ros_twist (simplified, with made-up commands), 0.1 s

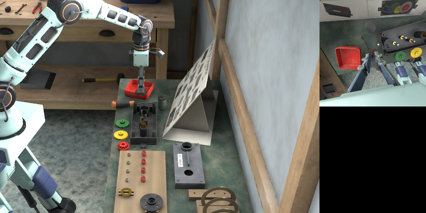R 410 449 107, 0 0 -100, 23 -97 0, 16. Base. Camera 799 -1054 1051, -16 81 -56, 98 22 3

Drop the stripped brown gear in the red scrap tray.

twist: {linear: {x: -0.057, y: 0.203, z: -0.025}, angular: {x: 0.00, y: 0.00, z: 0.00}}
gripper: {position: 0.000}
cmd_vel: {linear: {x: 0.000, y: 0.000}, angular: {z: 0.00}}
